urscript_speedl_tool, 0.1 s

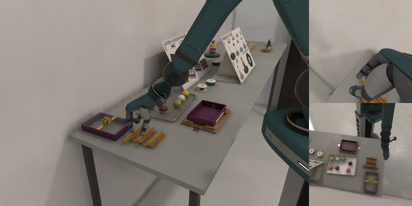R -71 429 674, -9 99 -9, -91 -4 42, 11, tips 15 29 125, 15 65 126, 6 44 75. Base. Camera 548, -1 44 90, 100 3 0

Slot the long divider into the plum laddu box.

speedl(in_tool([-0.194, 0.133, 0.046, -0.05, 0.03, 0.43]), a=5)
rq_move(227)
set_thumb([0.000, 0.000, 0.000])
set_index([0.000, 0.000, 0.000])
set_middle([0.000, 0.000, 0.000])
set_base([0.000, 0.000, 0.00])
